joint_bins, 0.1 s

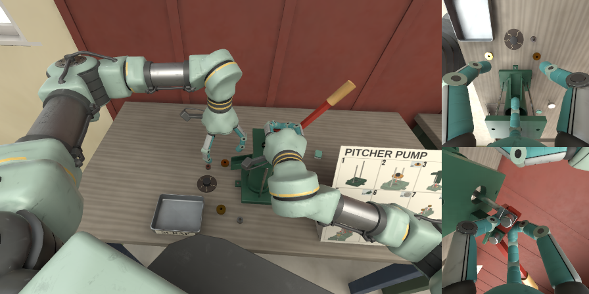R joints 59 12 -82 122 24 -109 108, 538 82 291, 92 32 -25, 23 7 97, 13, tips 0 -33 148, 3 -2 143, -6 -2 142. L joints 84 45 -86 108 -131 111 79, 479 225 199, 0 0 -100, 61 79 0, 92, tips 0 54 146, 47 -27 146, -46 -27 146. Torso joints 460. Base. Head 26 48. Camera 101 37 674, 60 29 -75, 44 -90 0

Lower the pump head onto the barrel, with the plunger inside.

127 129 125 126 124 131 130 47 128 128 128 128 128 128 128 128 128 128 128 128 128 128 128 128 165 128 128 128 128 128 128 128 128 128 128 128 128 128 128 128
